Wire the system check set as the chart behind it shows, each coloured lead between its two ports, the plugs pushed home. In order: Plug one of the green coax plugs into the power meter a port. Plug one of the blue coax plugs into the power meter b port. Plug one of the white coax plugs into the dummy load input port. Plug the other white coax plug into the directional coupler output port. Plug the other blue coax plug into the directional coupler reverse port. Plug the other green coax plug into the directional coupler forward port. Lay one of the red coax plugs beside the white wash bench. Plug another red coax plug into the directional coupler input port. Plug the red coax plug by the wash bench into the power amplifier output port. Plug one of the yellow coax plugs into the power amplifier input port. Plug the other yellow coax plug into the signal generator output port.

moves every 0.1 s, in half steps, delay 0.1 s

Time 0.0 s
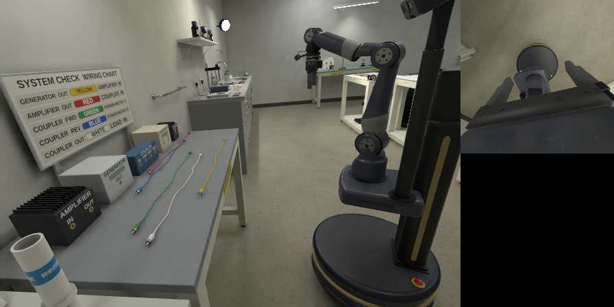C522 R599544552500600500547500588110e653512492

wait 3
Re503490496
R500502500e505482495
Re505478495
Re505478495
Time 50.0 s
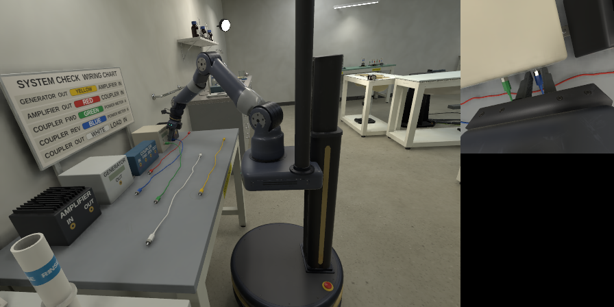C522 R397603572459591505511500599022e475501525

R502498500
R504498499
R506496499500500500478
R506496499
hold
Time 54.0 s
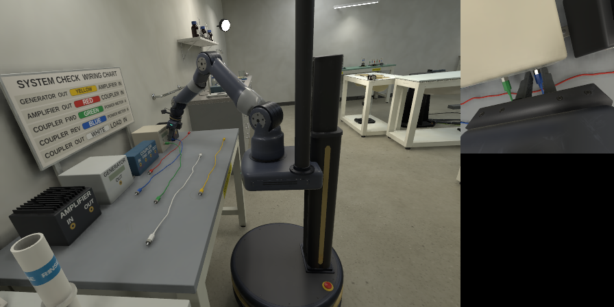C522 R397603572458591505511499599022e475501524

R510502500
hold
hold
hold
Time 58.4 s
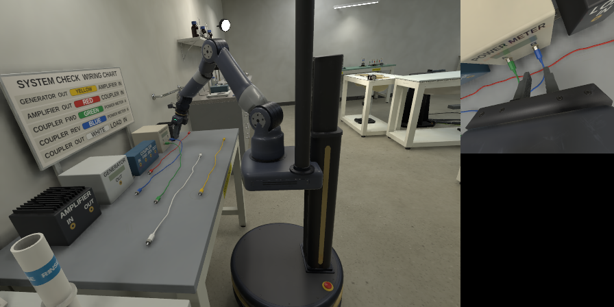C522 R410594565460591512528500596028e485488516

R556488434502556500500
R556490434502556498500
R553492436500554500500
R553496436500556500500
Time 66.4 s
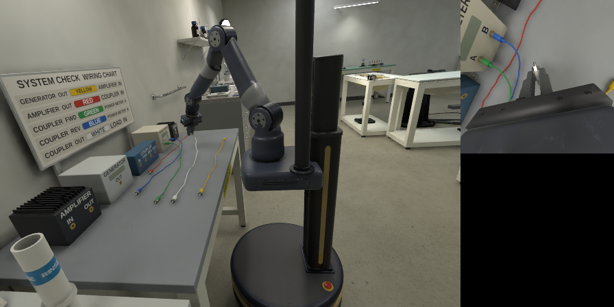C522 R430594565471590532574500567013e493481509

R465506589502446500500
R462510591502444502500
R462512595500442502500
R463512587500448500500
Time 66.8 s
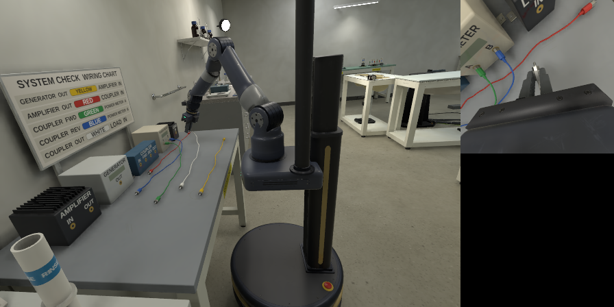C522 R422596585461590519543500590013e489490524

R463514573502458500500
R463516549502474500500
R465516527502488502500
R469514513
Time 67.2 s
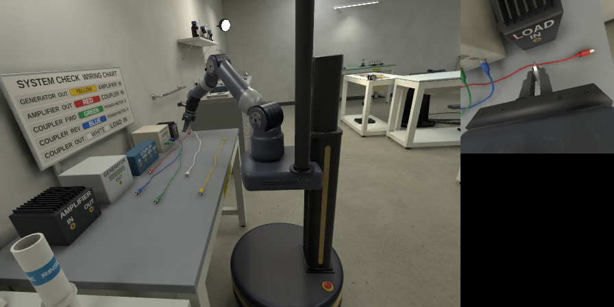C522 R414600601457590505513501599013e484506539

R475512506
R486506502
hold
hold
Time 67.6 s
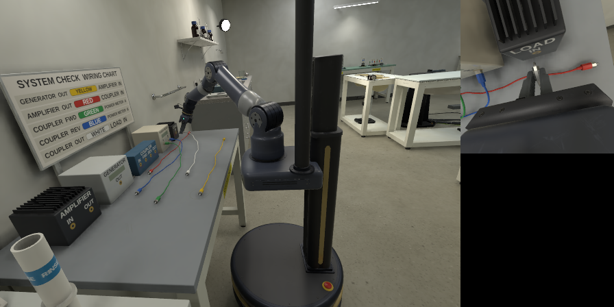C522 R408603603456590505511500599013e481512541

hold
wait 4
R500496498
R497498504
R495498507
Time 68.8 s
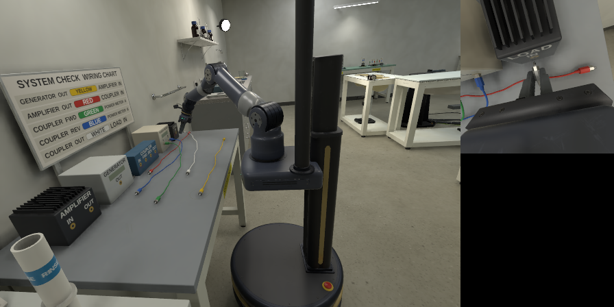C522 R406603605456590505511500599013e480514542

R491498503
R492496501
R490498500
R490498500
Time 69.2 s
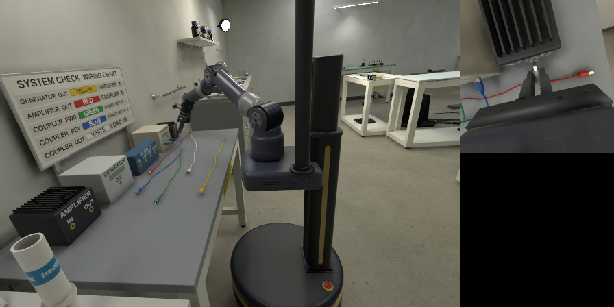C522 R404603606456590505511500599013e479516542

R488498500
R486498500
R482498499
R480498501
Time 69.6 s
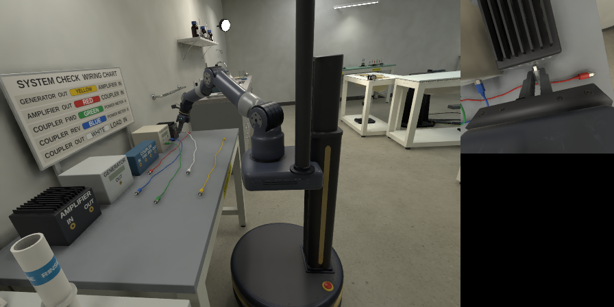C522 R403603606457590504511500599013e478518542

R478498500502500502500
R480498501
R476498500
R498500500500500502500
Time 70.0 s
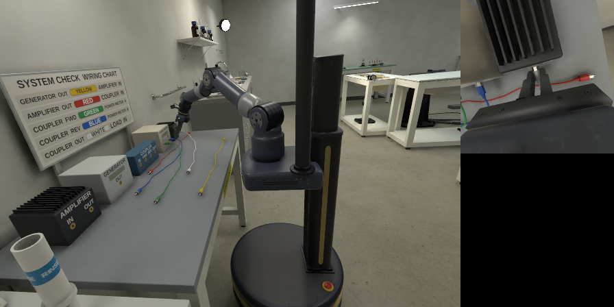C522 R402603606458591504511501599013e477519543

R498500498501500504500
hold
hold
R496498497
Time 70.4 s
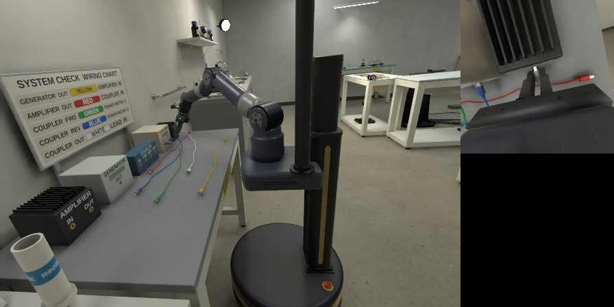C522 R402603606457590505512500599013e477518542

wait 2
R501498496
R505498495
hold
R507498495500498502500
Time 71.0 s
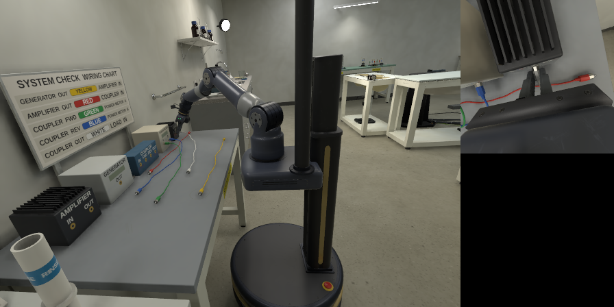C522 R402603606457590505512500599013e478518542

hold
hold
R502496498500500500500
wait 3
R502498498
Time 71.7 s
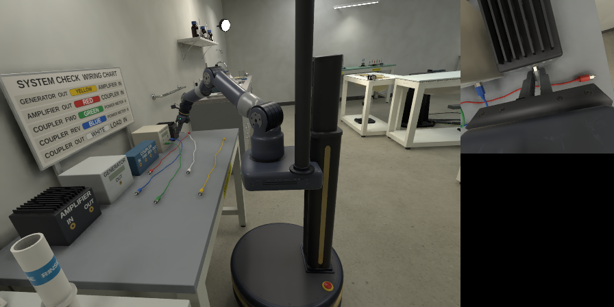C522 R402603606456589505512500599013e478518542

hold
hold
hold
R502498498500500500515
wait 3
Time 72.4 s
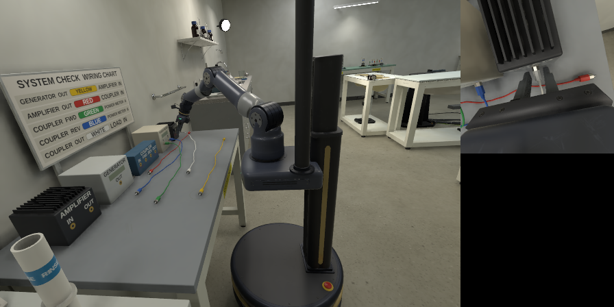C522 R402603606456589505512500599028e478518542

hold
R513488496
R528474492500498498500
R539462470500490498500
R544460443500480500500
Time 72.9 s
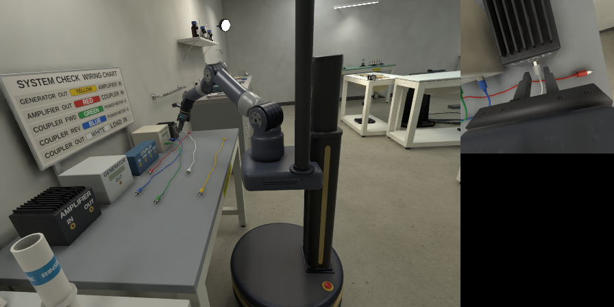C522 R407598603456590504508500600028e481511540

R541468412500468500500
R535480386498458500500
R532488371498454500500
R530490371500452500500
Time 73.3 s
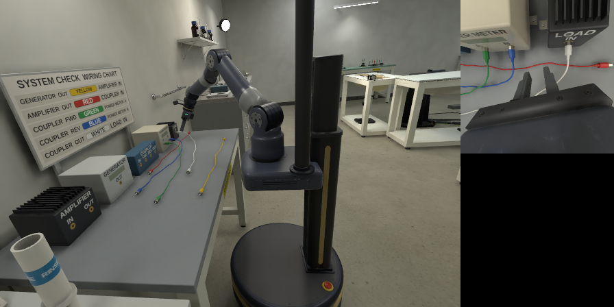C522 R414594584456590493484500599028e486499533

R530492371500450500500
R530492369498450498500
R532494369498452498500
R532496369498450500500
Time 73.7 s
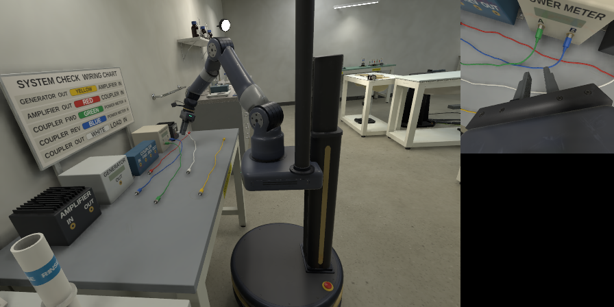C522 R422592553463590477447500585028e490486519

R532498371498450500500
R532500371500452500500
R534502370500450500500
R533502374498452500500
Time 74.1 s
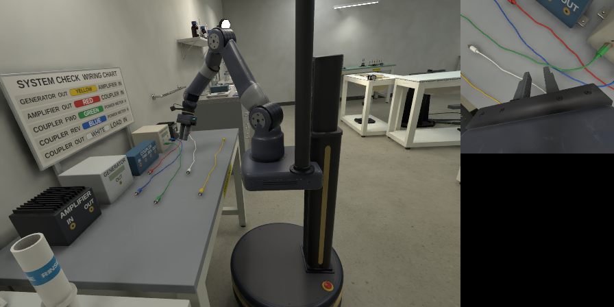C522 R428592528472590467423499564028e492481511

R533504374498452500500
R535506374500452500500
R535506376500450500500
R533506376498452498500
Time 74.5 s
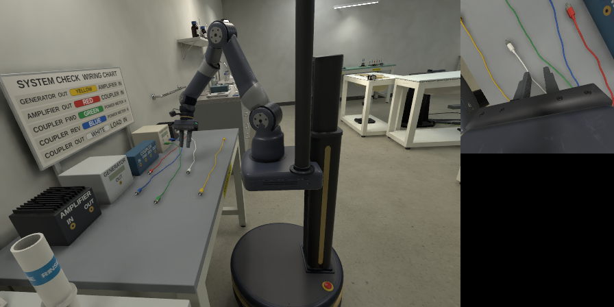C522 R436593498487590459404499528028e494477497

R529512387498458498500
R524518407498468500500
R515524436498480502500
R504524462500492500500
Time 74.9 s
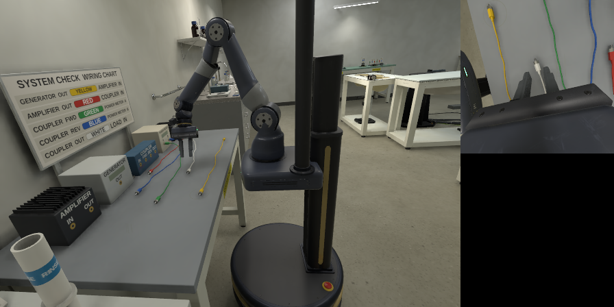C522 R441596479498590456400500504028e492476491

R501516482500498500500
R501508494
hold
hold
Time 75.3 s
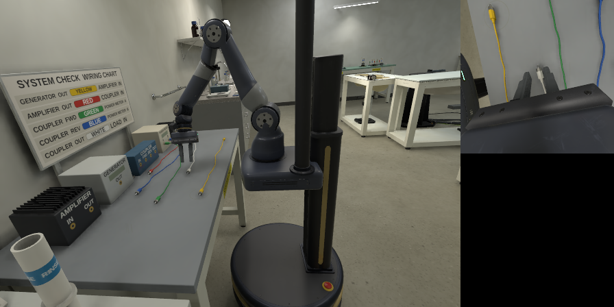C522 R441599475499590457400500502028e490477489

hold
hold
R500498502
hold
R500500502
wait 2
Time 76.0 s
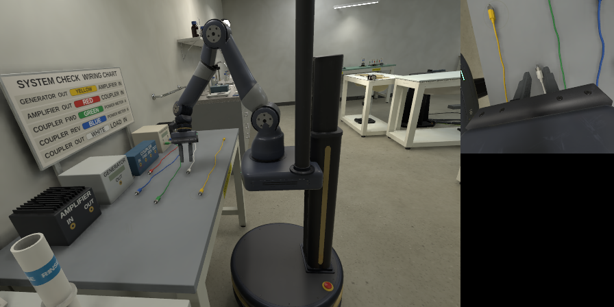C522 R441599475499590456400500502028e489477489

R502512500
R502526502500502500500
R504540503500504500500
R504546503
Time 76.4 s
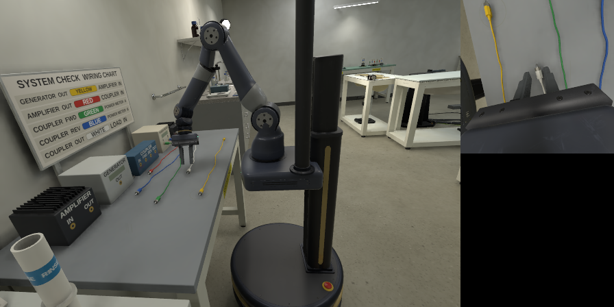C522 R441603476499590457400500503028e487479490

R502538502500502500500
R500528502
R500516500
R500510500
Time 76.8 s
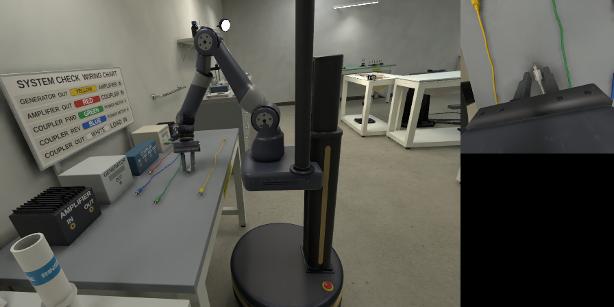C522 R442611476499590456400501504028e481483492

hold
R502502500500500500472
hold
hold
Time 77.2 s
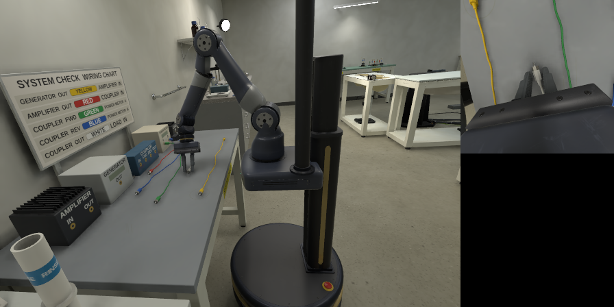C522 R442612476498590456400500504015e480483492

hold
hold
hold
R502482500
R500462502500502500500
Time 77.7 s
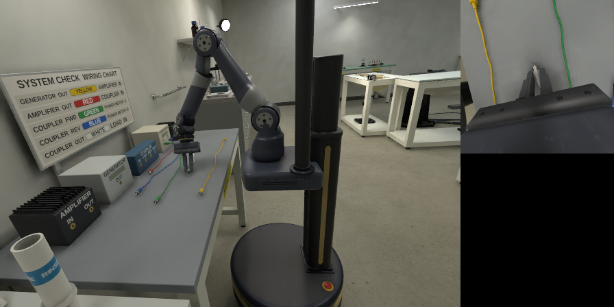C522 R442611476499590456400501504013e480483492

R492446513500514500500
R480442525500528500500
R467454537500542500500
R460470548500554500500
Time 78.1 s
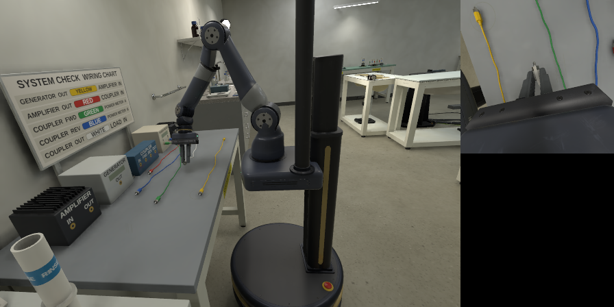C522 R438600480492590457402500519013e488478491

R457480552500558500500
R455482553500560502500
R457486554500558502500
R456490556500558500500
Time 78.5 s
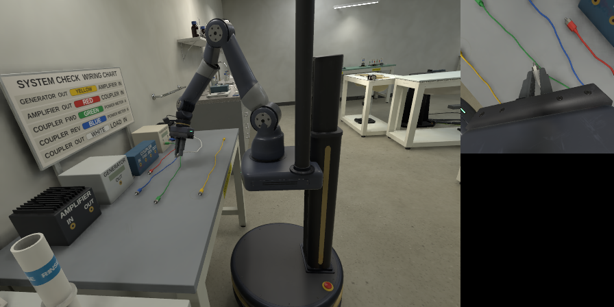C522 R429596491474590464419500559013e492477493

R458494556500558500500
R460498554500558500500
R458502556502560500500
R458506556502558500500
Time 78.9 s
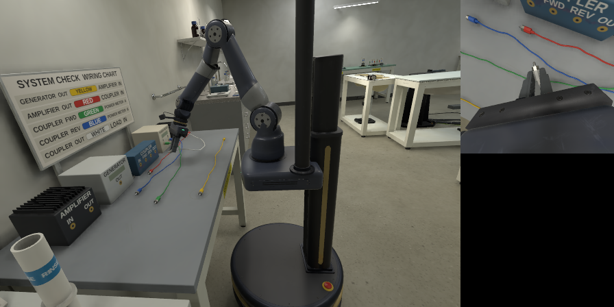C522 R418596504461590481457500590013e491477495

R460508556500558500500
R462510557500558500500
R463512551500552500500
R462514544500544500500
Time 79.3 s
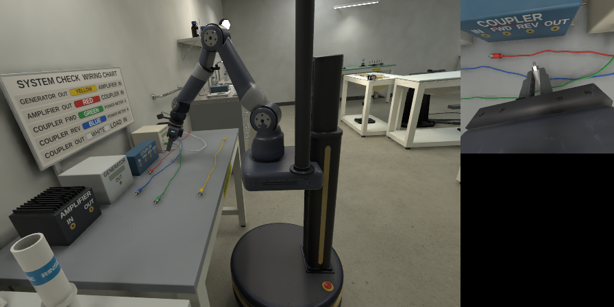C522 R409598516457590499498501600013e486481497

R462516532502528500500
R464518520502512500500
R467516513500504500500
R476512508
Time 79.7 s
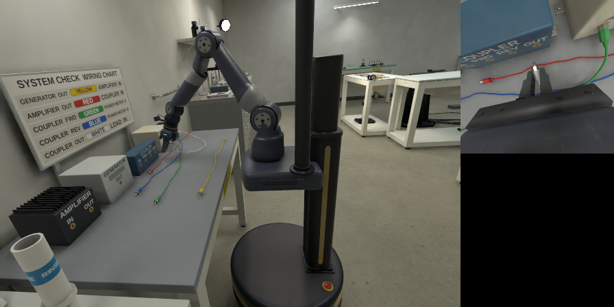C522 R402601521457590505511500599013e480484498

R487506504
hold
hold
hold
hold
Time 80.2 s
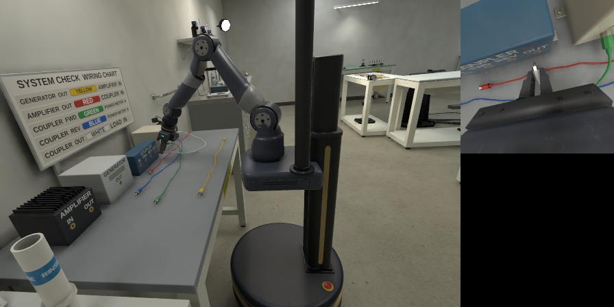C522 R399603522457590505511500599013e477487499

hold
R502498498
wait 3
R502498502
R499498506
R496498510
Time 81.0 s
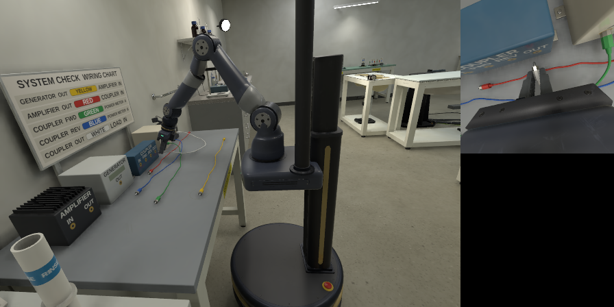C522 R399603522457590505511500599013e478487499

R494498511
R494498509
R495498507
R493498507
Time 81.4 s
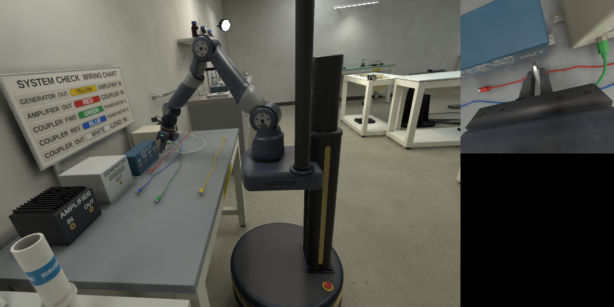C522 R397603524457590505511500599013e477488500

R491498505
R491500503
R492500501
R489498502
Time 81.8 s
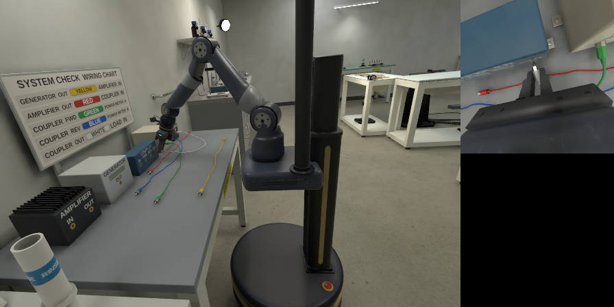C522 R395603525457590505511500599013e475489501

R489498502
R486500502
R484498501
R481500503
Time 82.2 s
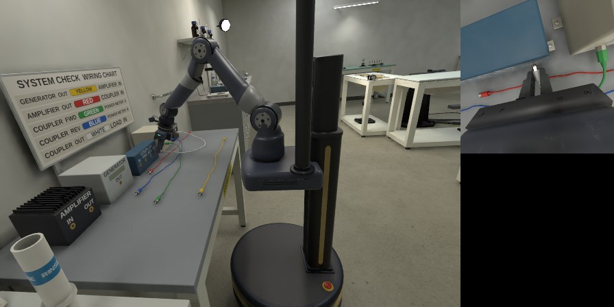C522 R394603525458591504511500599013e475489501

R479500503
R479500503
R477500502
R500500500500500500500
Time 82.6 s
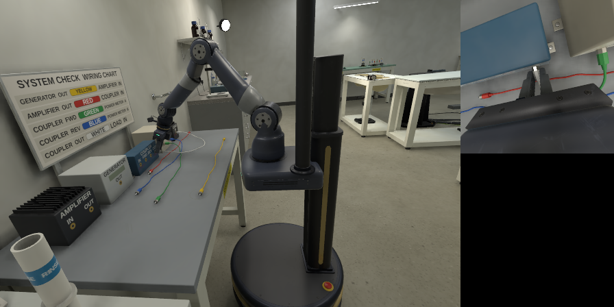C522 R393602525459591504511501599013e474490501

R498500500501500504500
hold
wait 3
R502500500
R504500499
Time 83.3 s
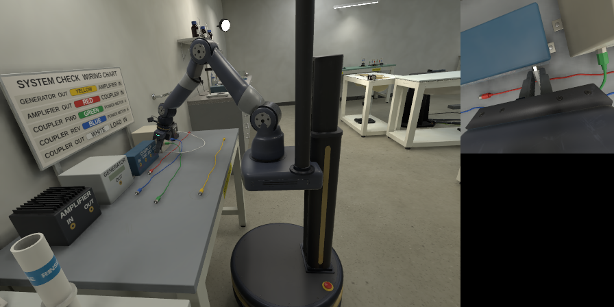C522 R393603525458591505511500599013e474490501

R506500499500500502500
hold
hold
R502498500500500500500
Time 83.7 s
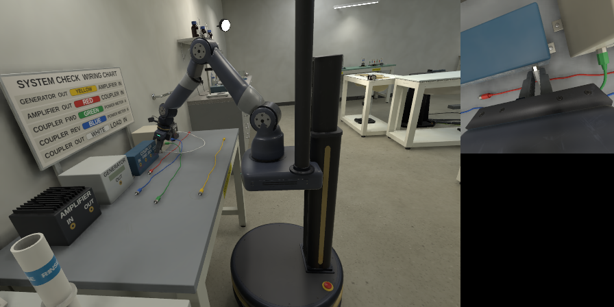C522 R393603525456590505511500599013e474489501

hold
hold
hold
R502498500500500500515
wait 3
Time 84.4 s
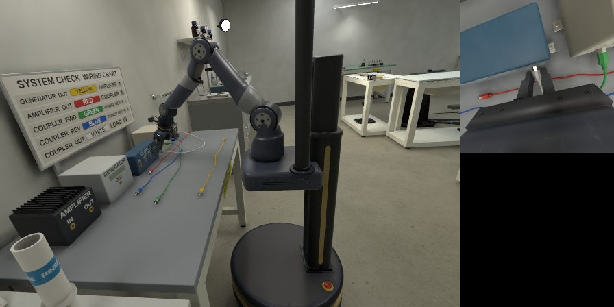C522 R393603525457590505511500599023e474490501

hold
R512488498
R527476494
R536464478500490500500
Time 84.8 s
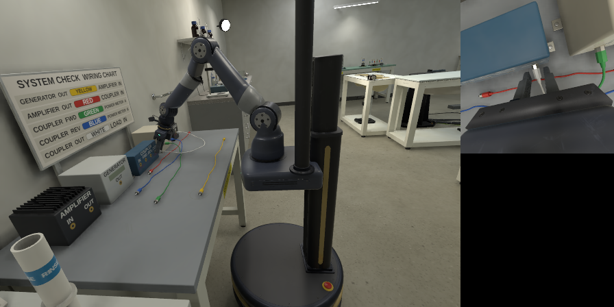C522 R395601525457590505511500599028e475489501

R538460454500478500500
R531466426500464500500
R518478404500452500500
R510486392500446500500
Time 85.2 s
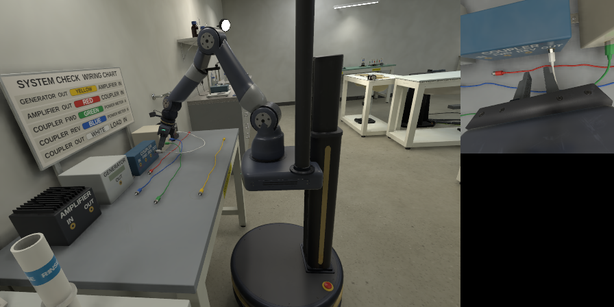C522 R402594513456590496492500600028e483482496

R510490390500444500500
R508492390498444500500
R504494391498444500500
R500496392498444500500
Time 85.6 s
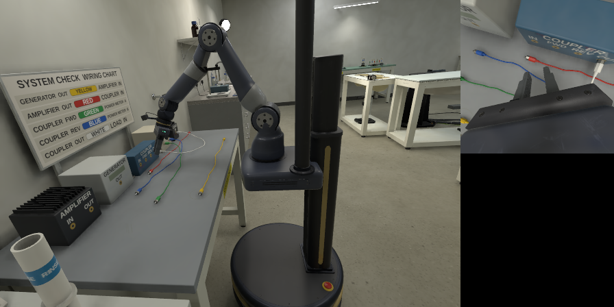C522 R403592489462590479452500588028e485480490

R495500396500444500500
R491504395500444500500
R489506395498444500500
R487506398498446500500
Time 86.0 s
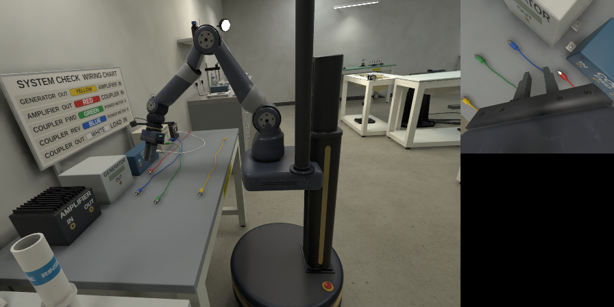C522 R401593464476590464417500556028e479483482

R486508402498448500500
R488514413498454500500
R490520429500466500500
R492524452500480502500
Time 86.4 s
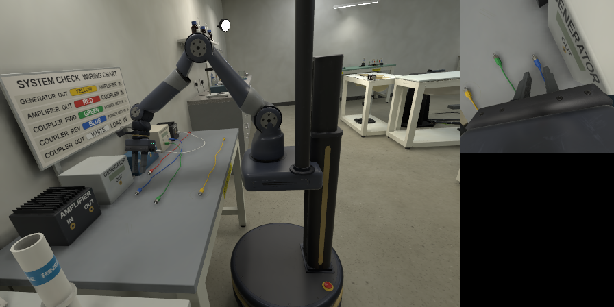C522 R398596445489590458403500526028e471490474

R494522473
R498514489
hold
hold
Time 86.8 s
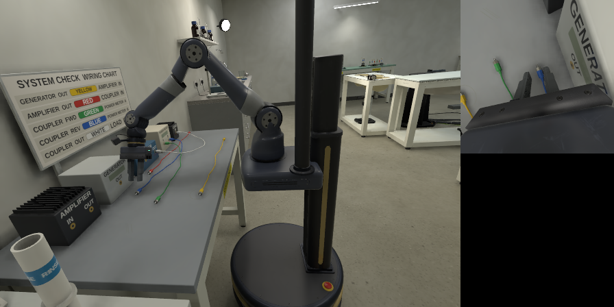C522 R397600441490590458403500523028e468492473

hold
R502498500
hold
R502508500500496500500
R502522502500490500500
R500536502500488500500
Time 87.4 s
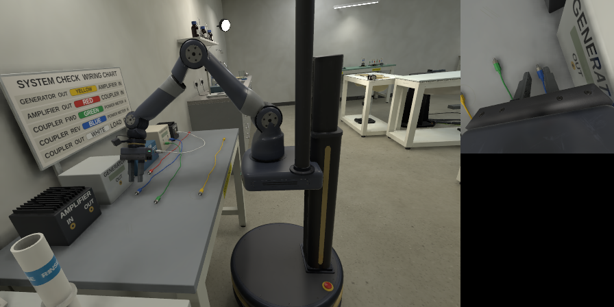C522 R398602441491590457402500519028e466494473

R500542502498488500500
R502540502498492500500
R502528502500496500500
R502516500
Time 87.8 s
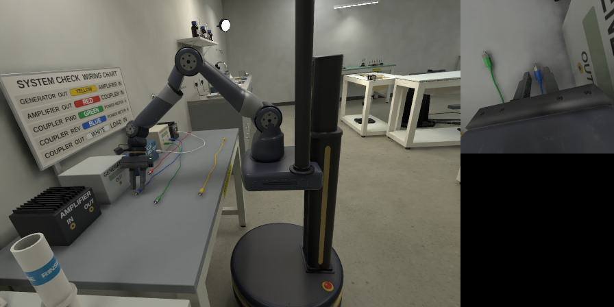C522 R397610441494590456401501514028e462498473

R502510500
hold
hold
R502498500500500500472
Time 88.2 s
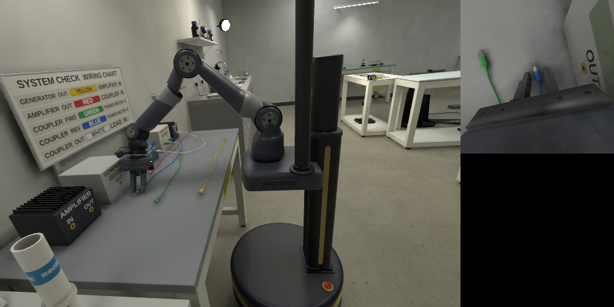C522 R397612441495590456401500513028e461500472

hold
hold
hold
hold
